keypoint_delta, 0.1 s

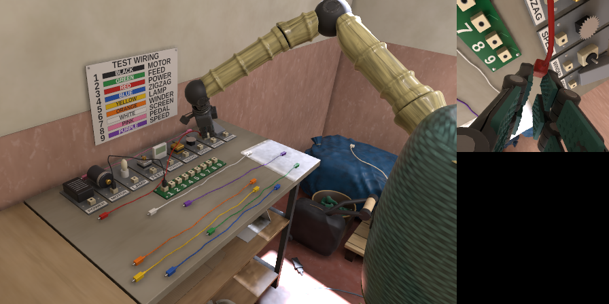R -33 622 1236, 16 85 50, -18 -47 86, 12. Base. Camera 773, 4 50 87, 100 -7 0

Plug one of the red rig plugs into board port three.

R501487486476501503486512484 B500500500
